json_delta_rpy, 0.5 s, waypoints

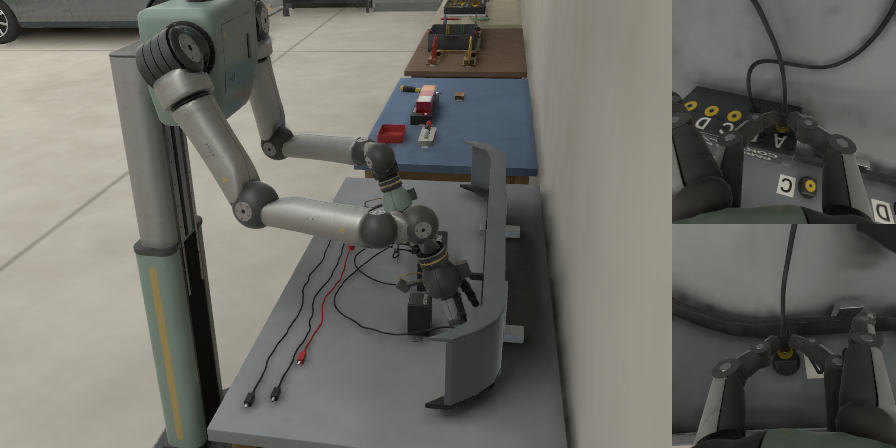R 699 -363 96, 38 0 -92, -2 100 0, 6, tips 0 -12 143, 23 83 144, 0 12 146, -23 78 145. L 540 80 56, 38 -19 -91, 1 98 -20, 6, tips 0 12 143, 23 -104 128, 0 -12 145, -23 -104 128. Base. Camera 754 -1608 896, -22 88 -42, 97 22 -4

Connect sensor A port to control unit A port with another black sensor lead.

{"right": {"position": {"x": 17.3, "y": -0.4, "z": 1.7}, "rotation": {"roll": 0.5, "pitch": -0.1, "yaw": 0.1}, "grip": 0.00, "thumb": {"thumb_x": 0.0, "thumb_y": 33.1, "thumb_z": -22.0}, "index": {"index_x": 0.0, "index_y": 4.7, "index_z": -3.8}, "middle": {"middle_x": 0.0, "middle_y": -50.0, "middle_z": -44.0}, "ring": {"ring_x": 0.0, "ring_y": 0.2, "ring_z": 0.0}}, "left": {"position": {"x": 18.9, "y": 1.0, "z": 1.2}, "rotation": {"roll": -0.6, "pitch": 0.0, "yaw": 0.0}, "grip": 0.00, "thumb": {"thumb_x": 0.0, "thumb_y": -33.1, "thumb_z": -22.0}, "index": {"index_x": 0.0, "index_y": 0.6, "index_z": 0.5}, "middle": {"middle_x": 0.0, "middle_y": 48.9, "middle_z": -43.0}, "ring": {"ring_x": 0.0, "ring_y": 0.6, "ring_z": 0.5}}, "base": {"forward": -0.5, "left": 0.0, "turn_left": 0.0}}
